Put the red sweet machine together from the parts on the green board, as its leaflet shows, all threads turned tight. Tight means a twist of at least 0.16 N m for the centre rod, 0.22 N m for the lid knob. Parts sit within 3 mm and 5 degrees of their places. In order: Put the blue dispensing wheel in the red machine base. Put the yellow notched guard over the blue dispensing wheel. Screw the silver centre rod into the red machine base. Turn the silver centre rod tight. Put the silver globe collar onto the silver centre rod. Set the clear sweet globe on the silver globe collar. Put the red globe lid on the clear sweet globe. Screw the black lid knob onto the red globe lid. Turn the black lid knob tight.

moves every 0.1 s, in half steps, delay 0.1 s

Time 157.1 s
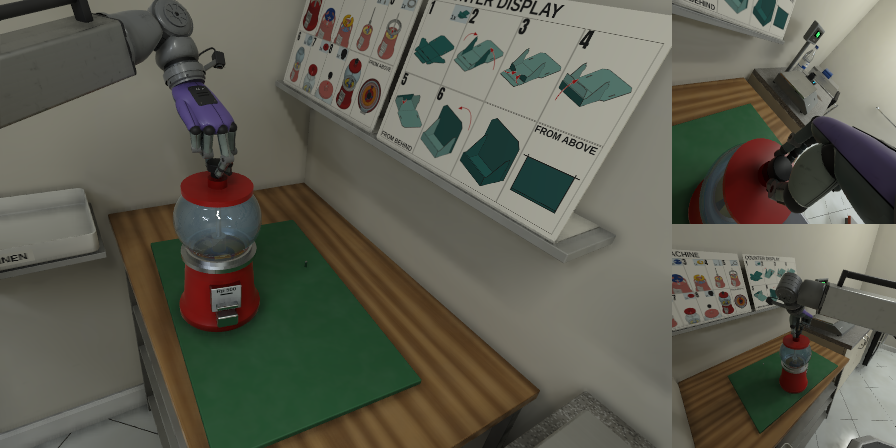C531 R461577419500600501566500425026t516524622i524565623m506565623r492529564l483531557e429531416

hold
hold
hold
R500502498500498500500t502510497i499494499m500496498
R500502498500494500500t499500500i500501500m500501500r500500501
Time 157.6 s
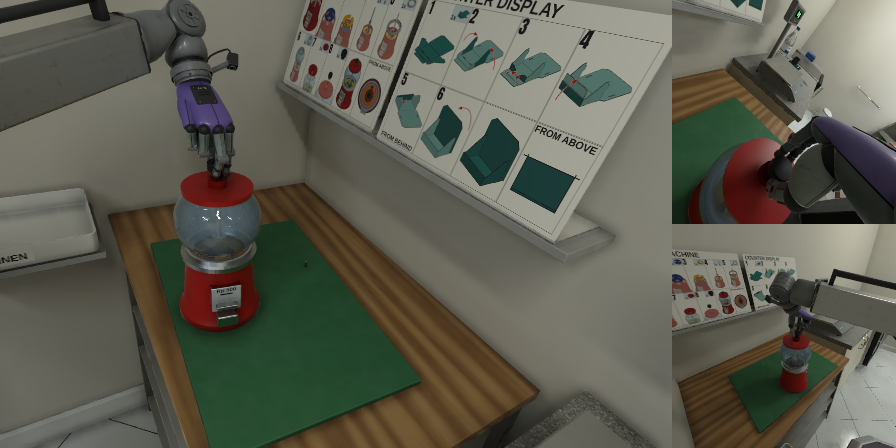C531 R461577419500600501558501419026t515524622i524565623m506565623r492529564l483531557e430531418

R500500498500494500500t500499500r500500499
R502500498500490500500r500500499
R502500498500476500500t500499500i500501500m500501500r500500499
R502500498500460500500
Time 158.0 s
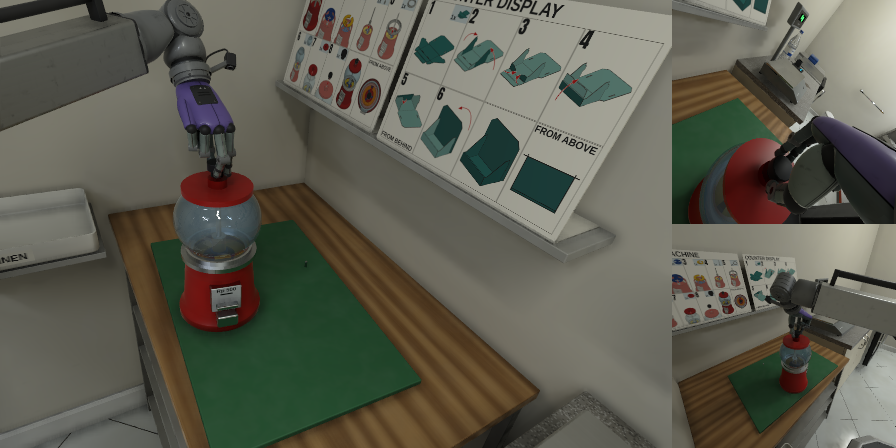C531 R461577419500600500563501423030t515522622i524567623m506567623r493529564l483531557e429531416

R500498498500446500500t500496500i500505500m500506500r500500501
R500498498500438500500i500506500m500506500r499501507l499501504
R500498498502434498500t500498499r499501506l500500506
R502498498502432498500t500502500m500501500r499502509l500500510
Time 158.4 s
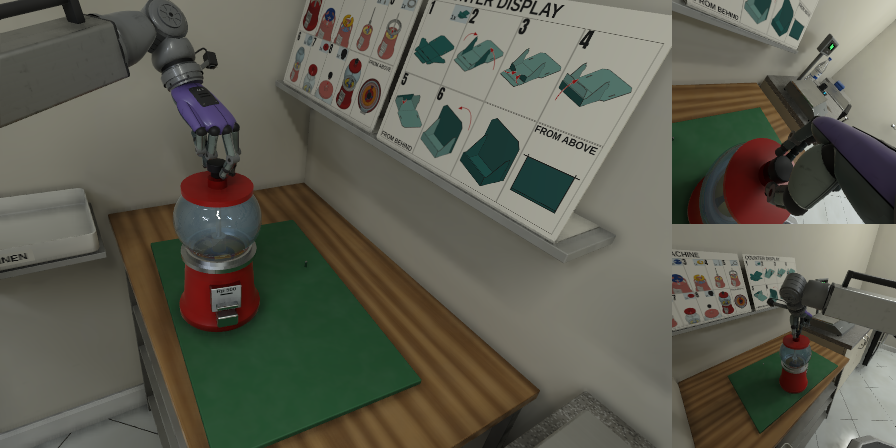C531 R461577420499600500588501452038t515519622i524572623m506573623r492529568l482532559e423532406

R502496498502428500500t500503500i499500500r499501507l500501507
R500496498502424500500r500501503
R500498498502412500500r500501503l500501502
R500498498502404500500l500500502
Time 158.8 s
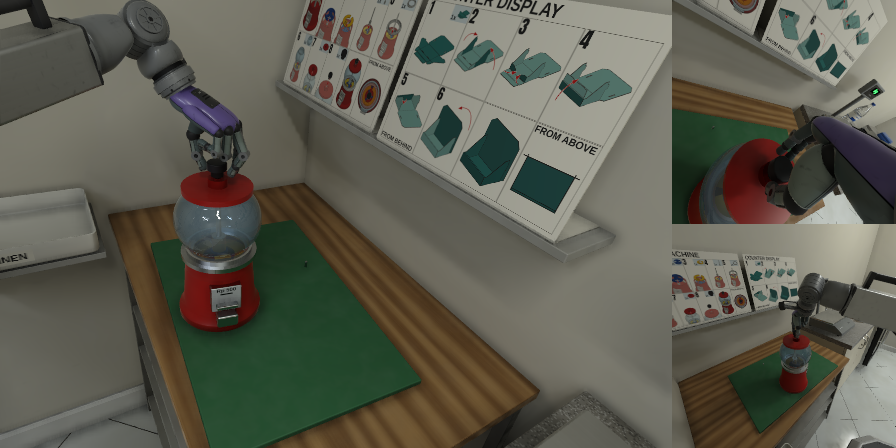C531 R462577420499600499600501503037t516521622i524573623m506573623r491531576l482532567e422532392

R500498500502398500500l500500502
R500496500502394500500l500500503
R500496498502392500500
R500496498504392500500
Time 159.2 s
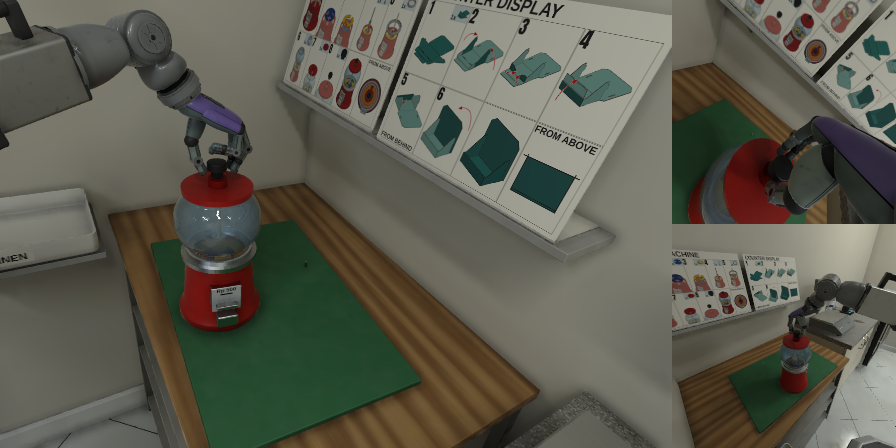C531 R461577420500600498573501568036t516521622i523573623m506573623r491532578l482532569e430532379

R500498498504394500500
R500498500502398502500
R498496500502408502500
R498496498502418502500
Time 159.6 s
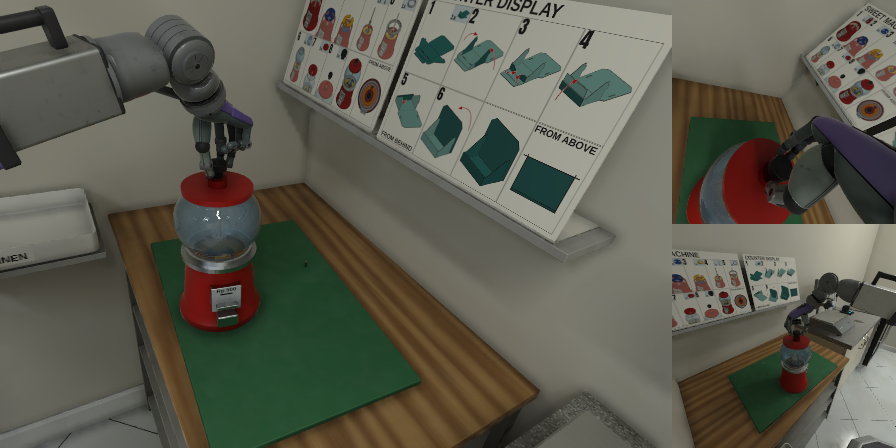C531 R461577420501600499509501600036t515521622i523573623m506573623r491532578l482532570e446532376

R500498496502432502500
R500498498500446502500
R500496498500468502500
hold
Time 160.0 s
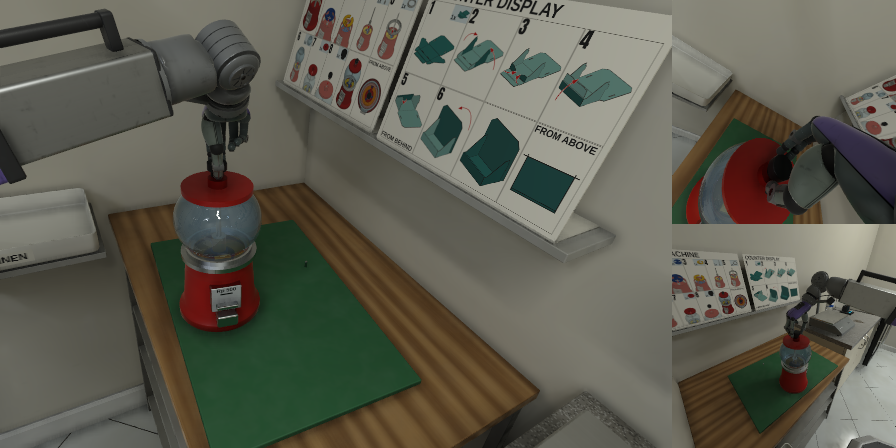C531 R461577420501600500466500594036t515521622i523573623m506573623r491532578l482532570e456531379

hold
hold
Rt500504500i500494500m500497500
Rt500506500i500492500m500495500
Ri500492499
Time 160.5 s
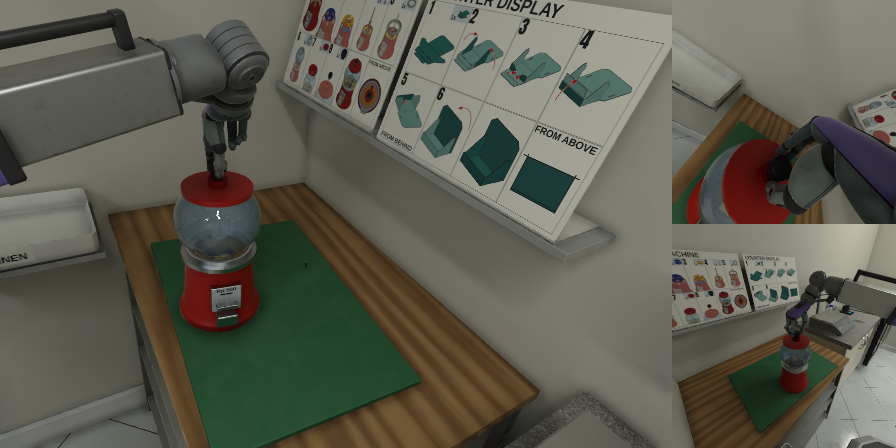C531 R461577420500600500464500593033t516523622i523570623m506571623r491532578l482532570e456531379

Rt500500499m500495500
Ri500497499m500496500
Ri500498500m500495500
R500498498t500507499i500497500m500499500
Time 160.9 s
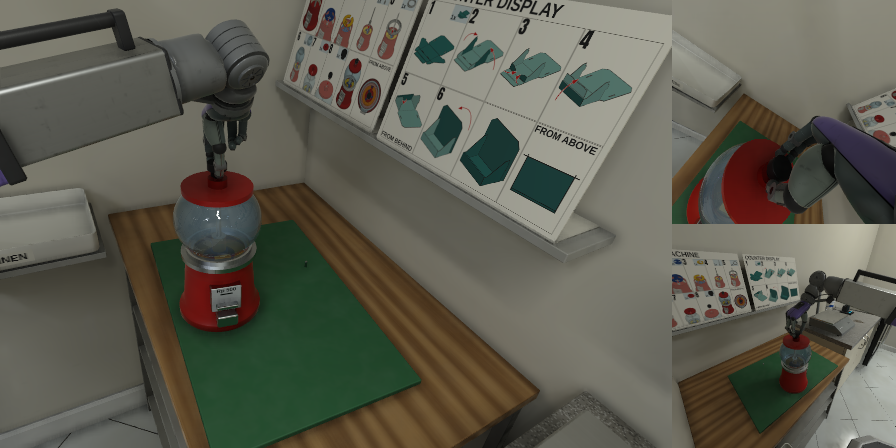C531 R461577420500600500464500593029t515522622i524567623m506566623r491532578l482532570e456531379

Rt501515497i499494499m500497498r500499496l501500498
Rt501516496i499493498m500496497l501499496
Ri499492498m500495497r500499496l502499496
R500498498500510500500t501515496i499491498m500493498r500499496l502499496
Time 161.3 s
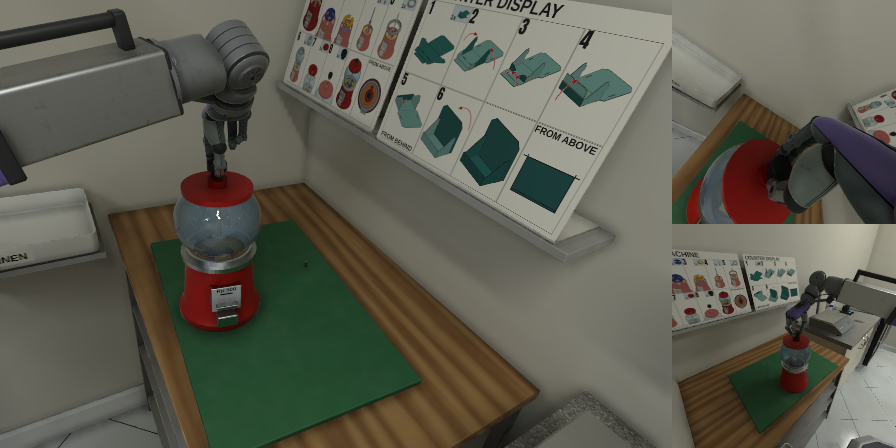C531 R461577420500600500464500593027t516525622i524567623m506567622r492531575l483532567e456531379

R500498498500530500500r500499496l501500496
R500498498500552500500t501515496r500499496l501499496
R500498498500568500500t502516496i498491498r500499496l501499496
R502498498500582500500t503517495i498490498m499492497r500499496l501500496
